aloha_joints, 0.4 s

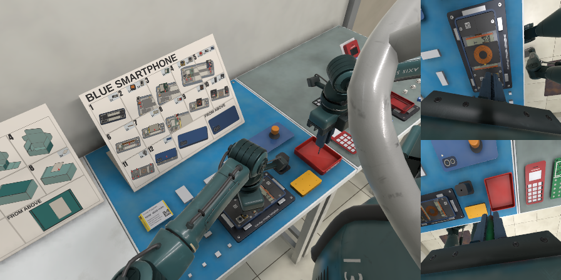R joints 107 95 -120 133 -100 81 -126, 286 -365 927, 0 0 -100, -25 -97 0, 12. L joints 63 -4 -87 86 61 -90 -40, 358 -123 854, 4 -4 -100, -78 62 -6, 4. Torso joints 420. Base. Camera 151 191 1525, 46 -48 -75, -77 -64 -7
[1.103, -0.076, -1.522, 1.493, 1.062, -1.571, -0.695, 0.03, 1.863, 1.650, -2.095, 2.328, -1.751, 1.419, -2.193, 0.11, 0.420, 0.000, 0.000, 0.000]

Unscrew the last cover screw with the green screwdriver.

[1.009, 0.087, -1.393, 1.568, 1.137, -1.407, -0.739, 0.05, 1.856, 1.586, -2.092, 2.336, -1.742, 1.405, -2.126, 0.00, 0.420, 0.000, 0.000, 0.000]
